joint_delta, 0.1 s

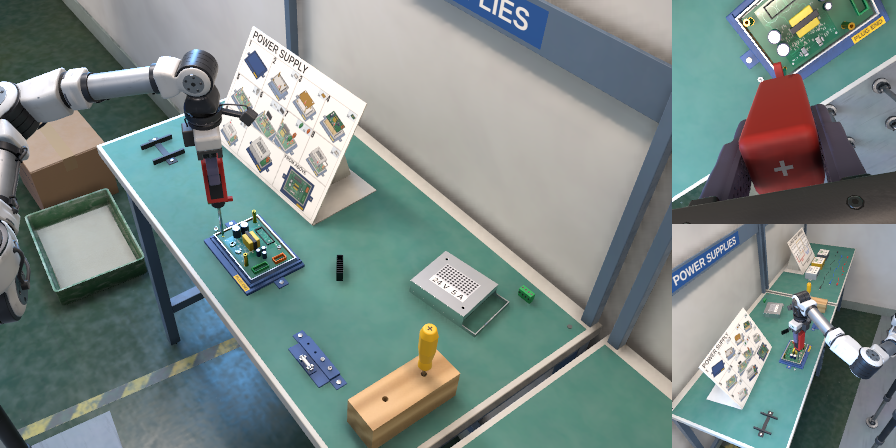R joints -75 104 75 104 73 100 -15, 681 167 205, 0 0 -100, -29 -96 0, 42. Torso joints 620. Base. Camera 374 -879 1094, 35 62 -70, 87 -49 0

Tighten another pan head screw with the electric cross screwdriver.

R499496504505504496498490
